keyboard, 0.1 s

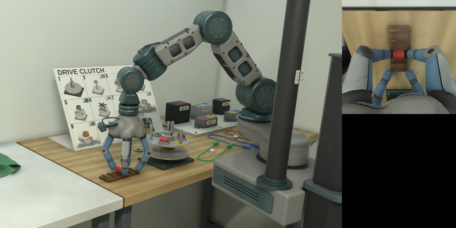R -103 466 1259, 0 100 0, -2 0 100, 55, tips 0 -37 157, 37 0 157, 0 37 157, -37 0 157. Base. Camera 1315, 2 23 97, 100 -7 0

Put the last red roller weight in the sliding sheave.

> x6 thumb 0 6 0 index -5 0 0 middle 0 -5 0 ring 5 0 0
